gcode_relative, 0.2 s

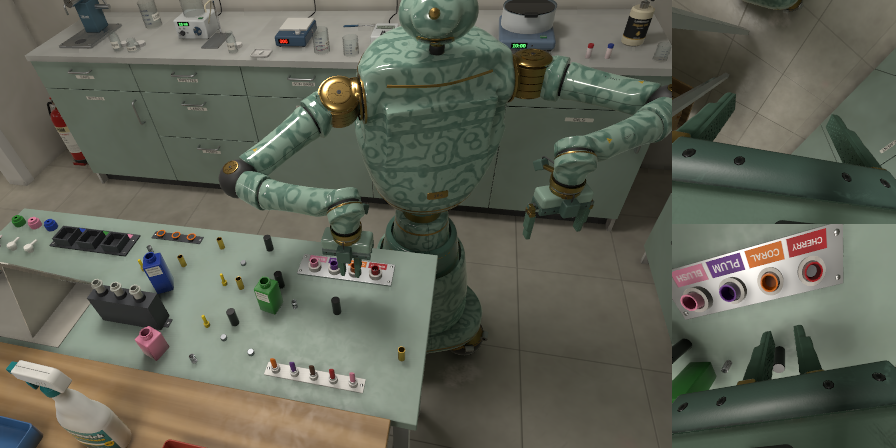R 384 -279 80, 0 0 -100, 35 94 -1, 25. L 399 198 132, 0 0 -100, 0 100 0, 110. Base. Camera 1125 -323 952, -72 2 -69, 12 99 -9

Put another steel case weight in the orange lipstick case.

T1 G91 G1 X21.5 Y-40.8 Z1.2 A0.0 B0.0 C0.0 S27.1
